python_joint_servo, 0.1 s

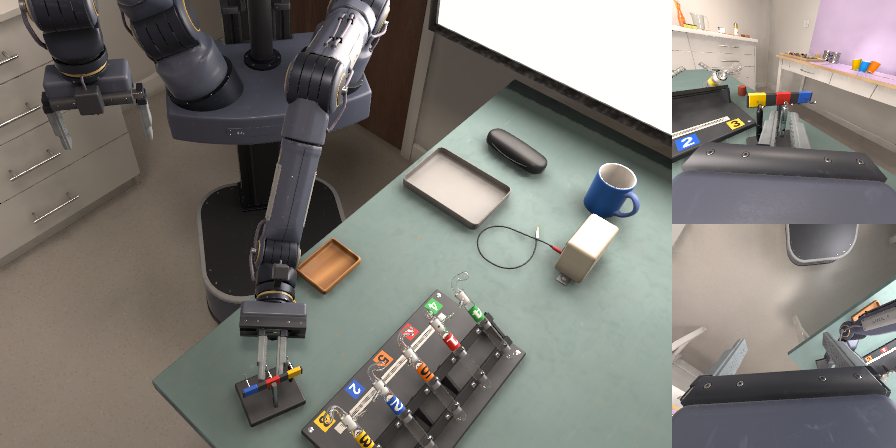R joints 2 12 4 86 -21 84 4, 439 -294 334, 0 0 -100, 0 100 0, 110. L joints -28 91 -16 57 -158 45 -13, 755 -98 71, 97 -20 -11, -20 -98 6, 17. Torso joints 492. Camera 1178 -123 966, -61 17 -77, 21 98 4
right.servo_j([0.033, 0.202, 0.068, 1.501, -0.365, 1.459, 0.078])
right.gripper.move(0.110)
left.servo_j([-0.493, 1.590, -0.276, 1.001, -2.751, 0.793, -0.229])
left.gripper.move(0.017)
torso.move(0.492)

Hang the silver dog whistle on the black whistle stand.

left.servo_j([-0.502, 1.571, -0.276, 1.046, -2.755, 0.818, -0.219])
